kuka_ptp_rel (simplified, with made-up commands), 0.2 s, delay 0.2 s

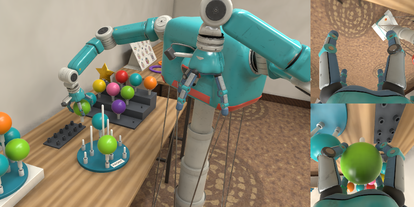R joints 47 64 -72 77 -98 83 -46, 382 -484 929, -34 -14 -93, -31 -92 25, 81, tips 0 -50 123, 47 0 123, 0 45 123, -47 0 123. L joints 78 69 -43 98 -79 116 -41, 439 331 1324, 0 0 -100, 0 -100 0, 126, tips 0 73 123, 73 0 123, 0 -73 123, -73 0 123. Torso joints 629. Base. Camera 934 735 1602, -59 -68 -43, -78 62 7

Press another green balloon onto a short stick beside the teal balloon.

R: PTP_REL {A1 2.51, A2 -5.26, A3 -0.24, A4 -1.91, A5 -0.21, A6 1.87, A7 3.46}
R: GRIP(66.6)
L: PTP_REL {A1 0.02, A2 -0.05, A3 -0.03, A4 -0.06, A5 -0.03, A6 0.01, A7 -0.01}
